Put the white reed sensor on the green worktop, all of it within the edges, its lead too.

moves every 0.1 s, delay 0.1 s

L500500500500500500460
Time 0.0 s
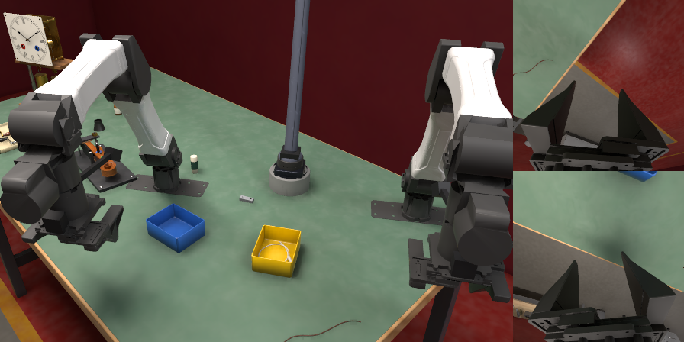C531 R424635409501600502598500480075 L569636380500600502598500481075

L496500503500505500460
L490500507501514499460
L483500513502523499476
L477499517502531499500
L474499520502536498500
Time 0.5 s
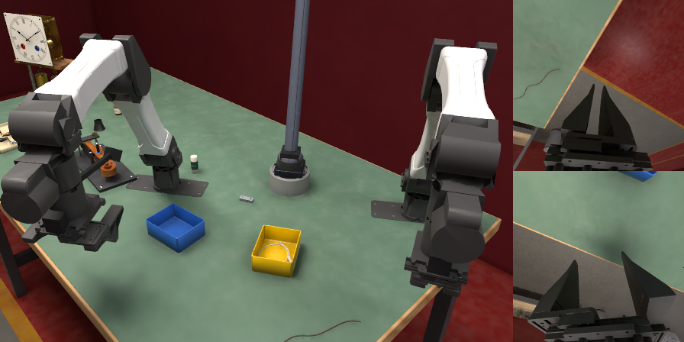C531 R424635409501600502598500480075 L564636383501600504592500460014

L474497522502538498500
L475496522502538498500
L476496522502537498500
L476498522502537498500
L475499523502537498500
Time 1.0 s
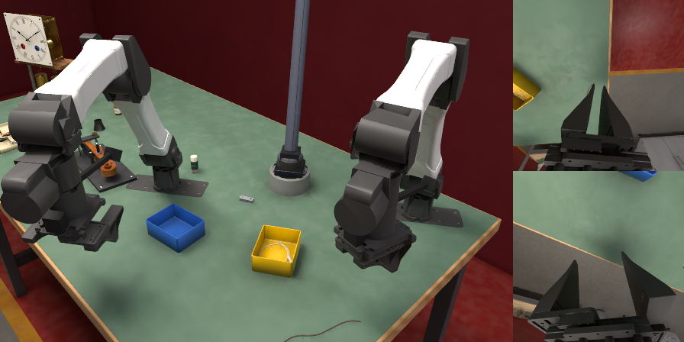C531 R424635409501600502598500480075 L551636393506600505550501413014

L475499522502537498500
L475499522502537498500
L475499522502537497500
L475499522502537497500
L475499521502537498500
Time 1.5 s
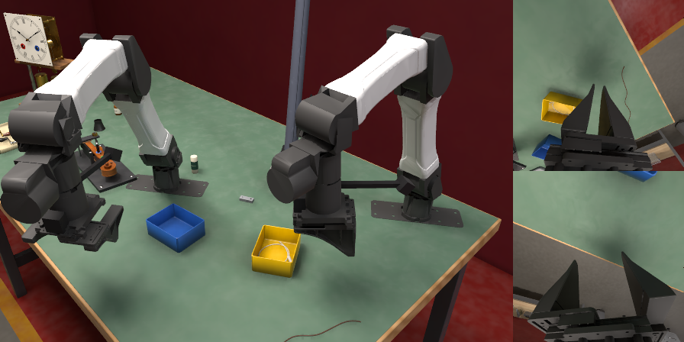C531 R424635409501600502598500480075 L538637403512599503489504401014

L475500521503538498500
L475501521502538498500
L475502520502537498500
L475504521502537497500
L474505520502538497500
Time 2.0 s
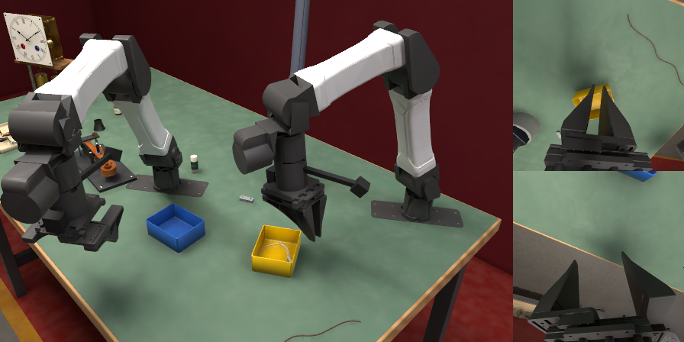C531 R424635409501600502598500480075 L525638412515599498432509427014

L475509520502537497500
L476513519503537497500
L478516517502531497500
L481519514501522497500
L488518510501512497500
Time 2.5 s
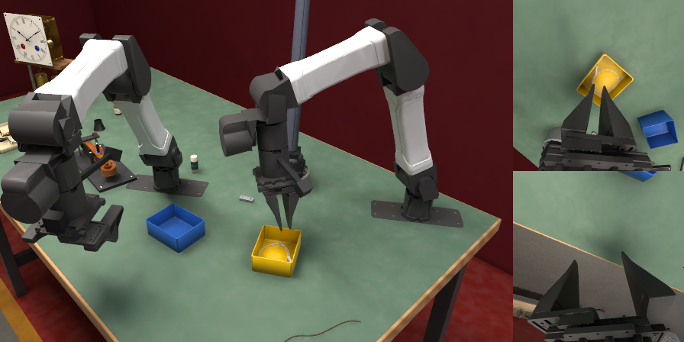C531 R424635409501600502598500480075 L512641421514599493404512476014

L494516505500506498500
L498512503
L500509501
hold
hold
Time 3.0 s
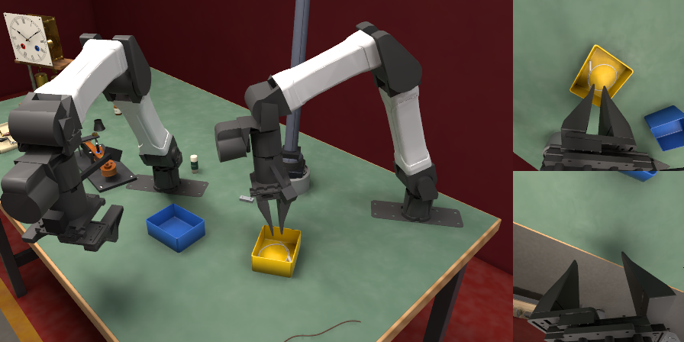C531 R424635409501600502598500480075 L509646423514599492402512483014

L503505499500500498500
L510509496501496497500
L517513493501493496500
L518521492502491496500
L514528494502492497500
L508528496501495498500
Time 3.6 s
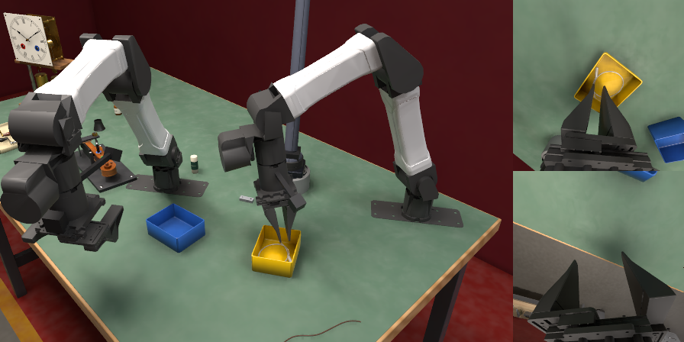C531 R424635409501600502598500480075 L514649421518598494404516476014

L505524497
L504519498
L505516499
L504513499
L503510499
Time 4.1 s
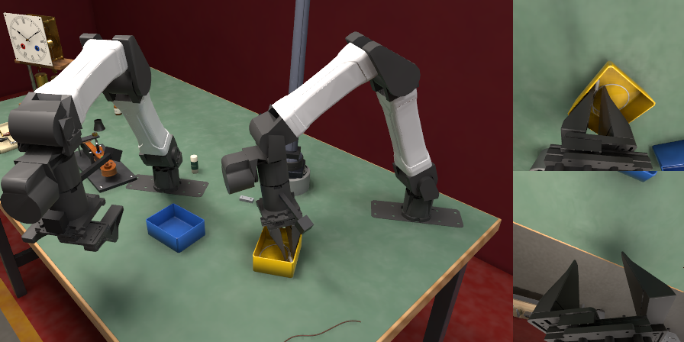C531 R424635409501600502598500480075 L516659420518598495405516472014

hold
hold
L504509500501500498492
hold
hold
hold
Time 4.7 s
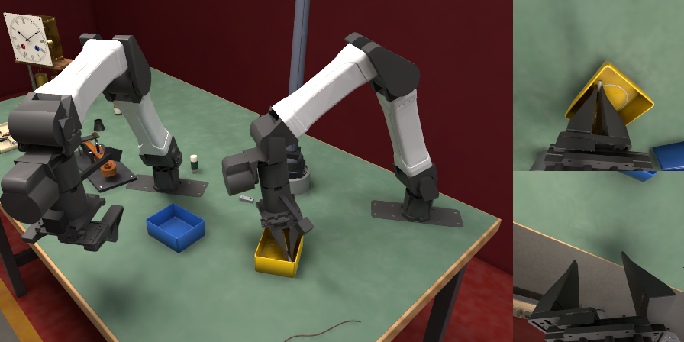C531 R424635409501600502598500480075 L516659420518598495405516472005

L501502500
L497490500501500498497
L492474500
L489459499
L491451500500500501507
L495447501499500503500
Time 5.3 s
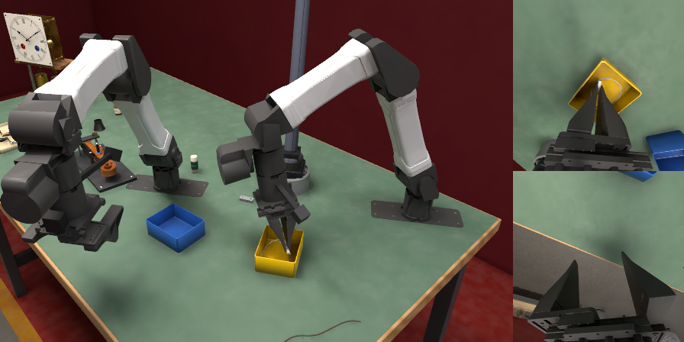C531 R424635409501600502598500480075 L514650419520598496405518473005

L500445501498500507500
L503442499495500514500
L507443498494500517500
L511447497493500517500
L512460497495500512500
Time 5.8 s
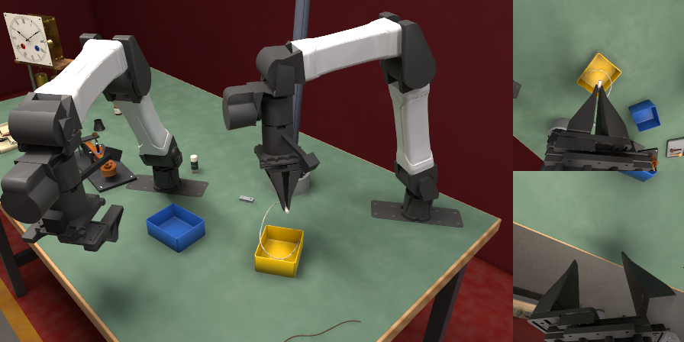C531 R424635409501600502598500480075 L514625419506599491404503472005

L509478498
hold
hold
hold
hold
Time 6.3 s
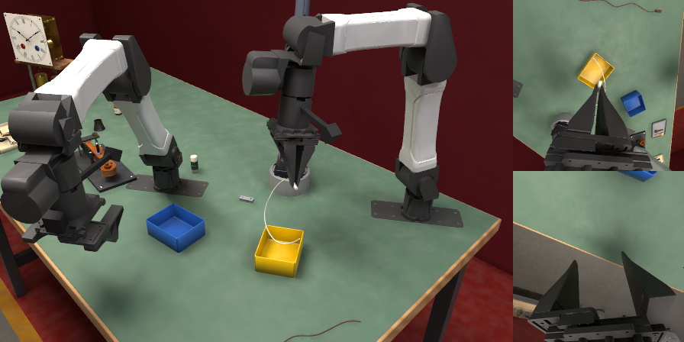C531 R424635409501600502598500480075 L516616418495599488404492472005

hold
L517494494
L533493489
L548495487498499499500
L553501488499500497500
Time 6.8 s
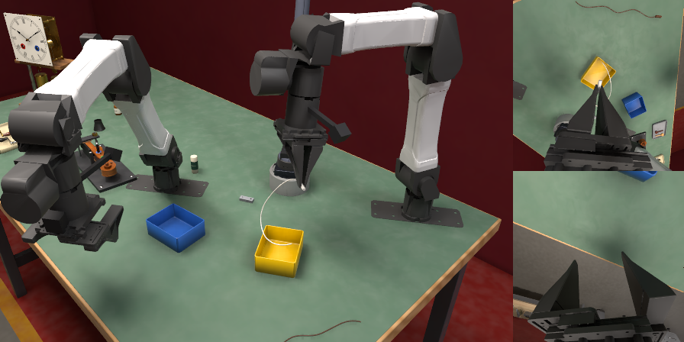C531 R424635409501600502598500480075 L522615416495599487404492472005

L553513489501500493500
L550524490504500490500
L539536493505500489500
L527544494505500490500
L518551495503500491500
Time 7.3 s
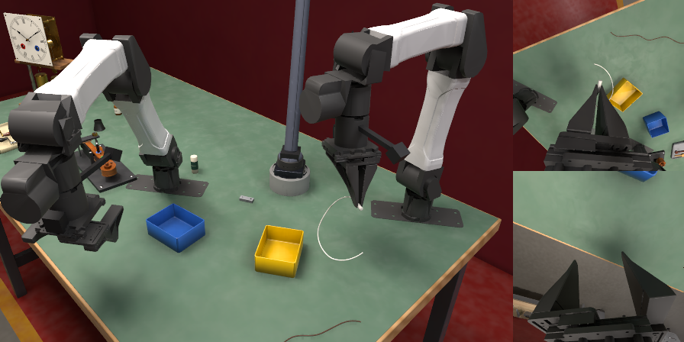C531 R424635409501600502598500480075 L545623411507599490404504472005

L512555497503500492500
L508558500503500493500
L505557502502501495500
L505550502
L505540501
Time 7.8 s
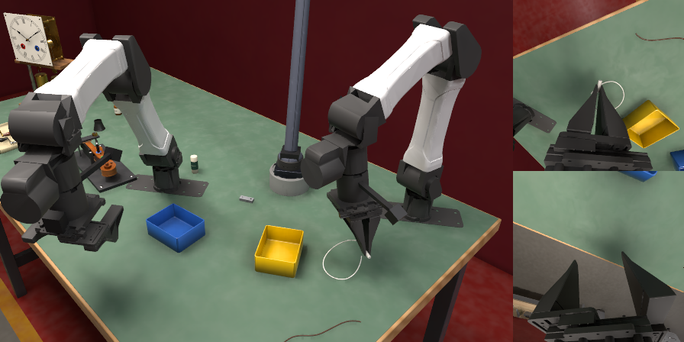C531 R424635409501600502598500480075 L549649410518598494405515472005

L503527501501500498500
L503518501
L503510501
L504506501
L503503500500500499500
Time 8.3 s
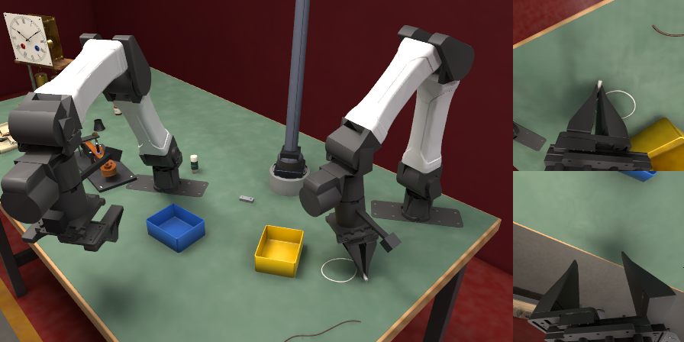C531 R424635409501600502598500480075 L550661410519598495405517472005

hold
L502502500500500499515
hold
L502499500
L502489501
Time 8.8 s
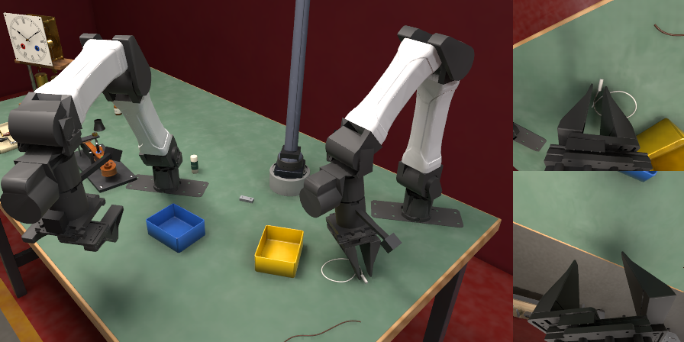C531 R424635409501600502598500480075 L550661410519598495405517472020

L503477502
L502457502
L501445505
L504445509
L507456513
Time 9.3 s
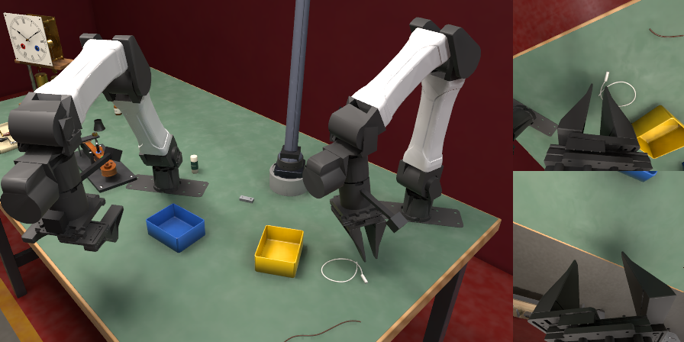C531 R424635409501600502598500480075 L552648412520598496406518472020

L507473510
hold
L500495501
hold
hold
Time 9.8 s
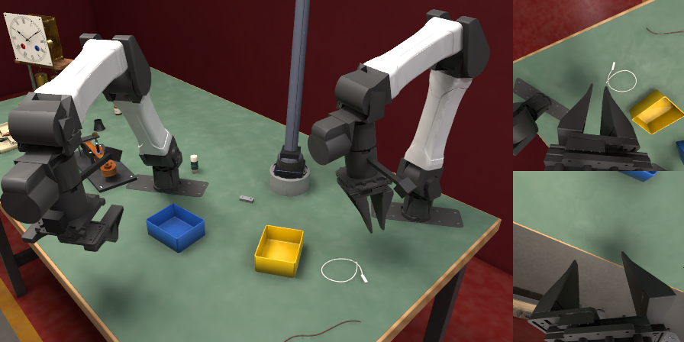C531 R424635409501600502598500480075 L554637416521598496406519473020

hold
hold
hold
hold
hold
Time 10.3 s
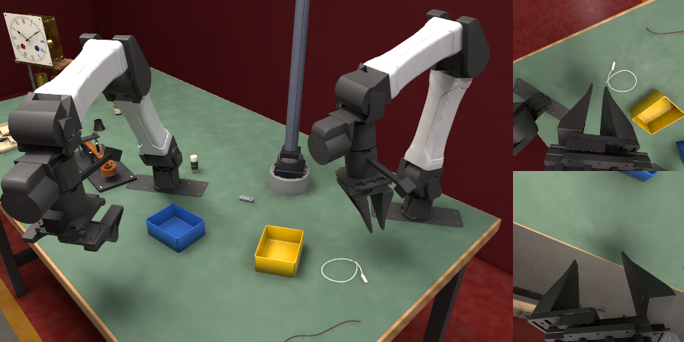C531 R424635409501600502598500480075 L554637416521598496406519473020

hold
hold
hold
hold
hold
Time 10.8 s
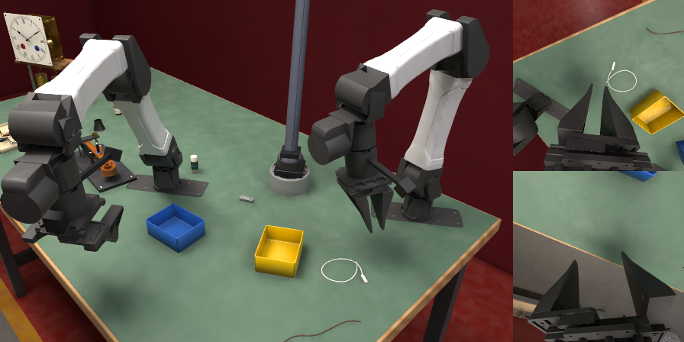C531 R424635409501600502598500480075 L554637416521598496406519473020

done
